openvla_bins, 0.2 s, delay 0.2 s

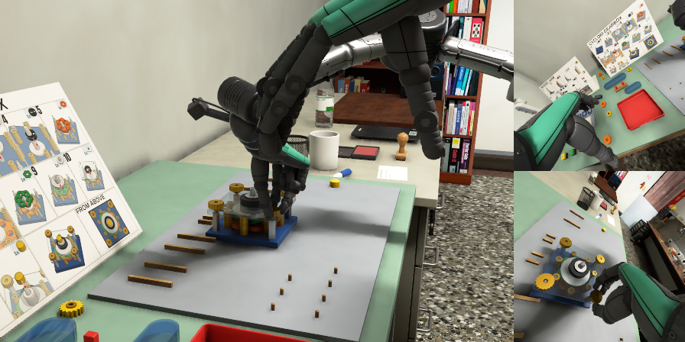R 26 61 971, -1 96 28, 55 -23 80, 20, tips 9 28 124, 24 64 124, 5 62 124, -10 40 58, -22 40 53. L 73 -24 445, -1 96 28, 98 7 -21, 96, tips 15 12 123, 21 -106 124, 4 -106 125, -13 -107 122, -28 -104 102. Base. Camera 408, 1 -96 -28

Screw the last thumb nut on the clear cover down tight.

128 128 128 128 53 106 69 128 128 128 128 128 128 128 129 128 128 128 128 128 128 128 128 128 128 128 128 128 255 128 128 128 128 128 128 128 128 128 128 128 128 128 128 128 128 128 128
